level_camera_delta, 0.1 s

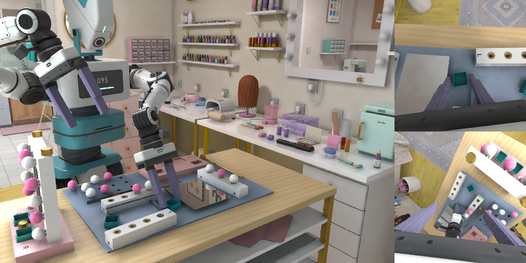R -286 196 853, 43 90 -4, -78 39 49, 128. L -78 472 929, 32 91 -28, -67 0 -74, 51. Base. Camera 503, 0 27 96, 100 -1 0

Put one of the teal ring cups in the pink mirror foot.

R500500500500500500500 L500501500500500500482 B500500500
